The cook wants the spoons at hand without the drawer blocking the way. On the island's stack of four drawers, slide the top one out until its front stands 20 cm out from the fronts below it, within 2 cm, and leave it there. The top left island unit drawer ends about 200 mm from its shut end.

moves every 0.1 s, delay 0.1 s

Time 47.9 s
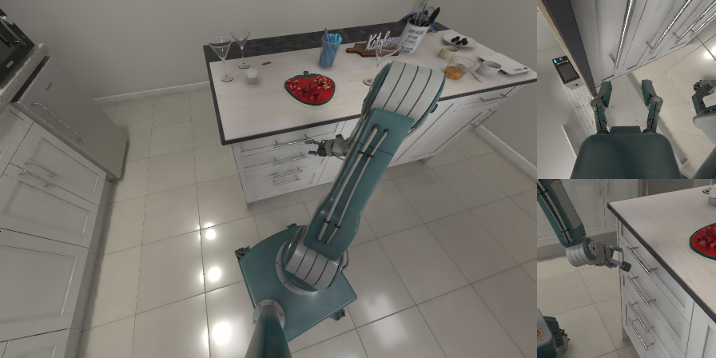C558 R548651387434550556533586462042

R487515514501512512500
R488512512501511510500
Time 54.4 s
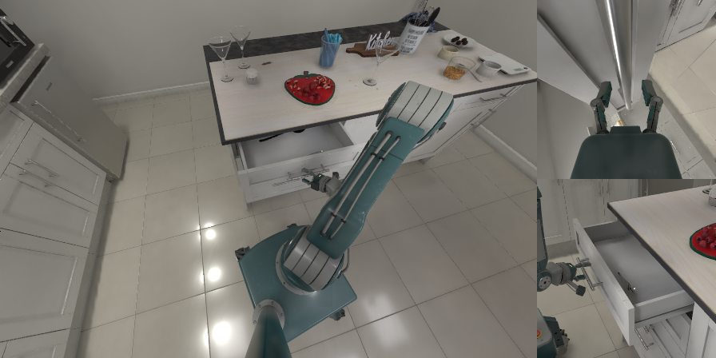C558 R544664358438539568512591459042

R520484477
R526482472
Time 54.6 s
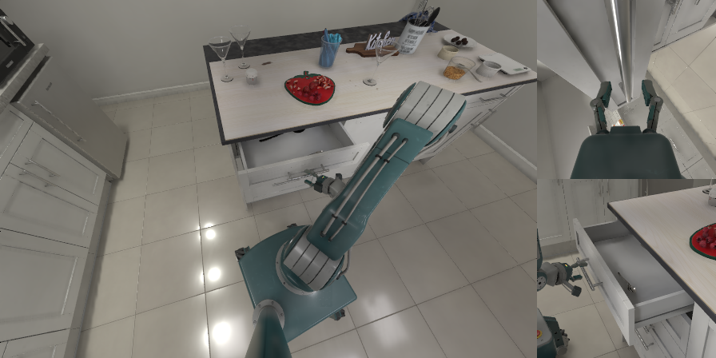C558 R549661352437538568511591459051

R524484474
R518488480
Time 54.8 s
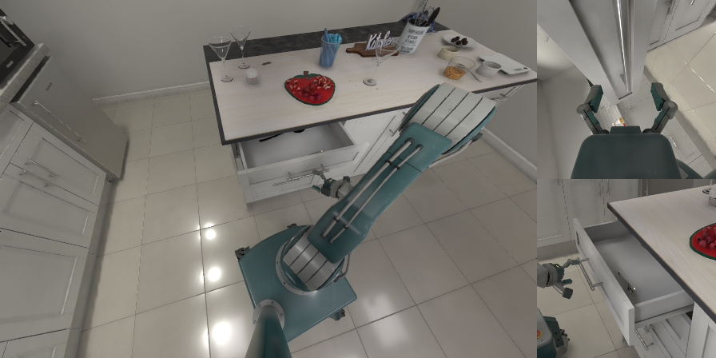C558 R554658346437538568511591459070

R510492488
hold
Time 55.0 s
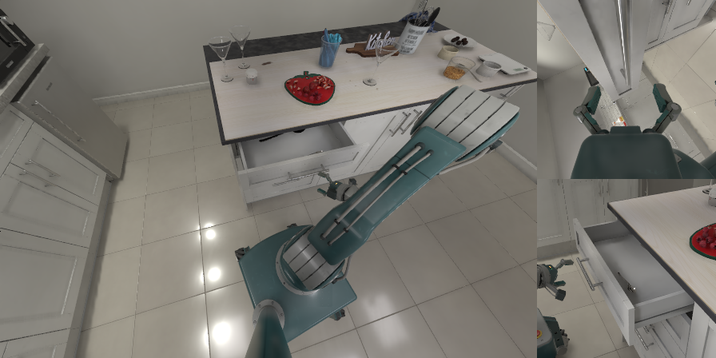C558 R557656344437538568511591459070

R500498499
hold
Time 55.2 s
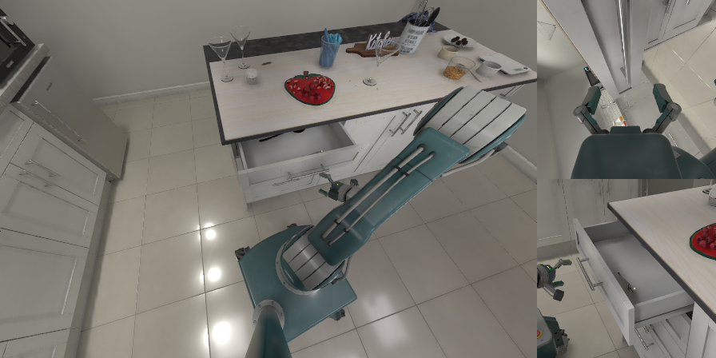C558 R557656343437538568511591459070

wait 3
R500499501
R500499501501500500500
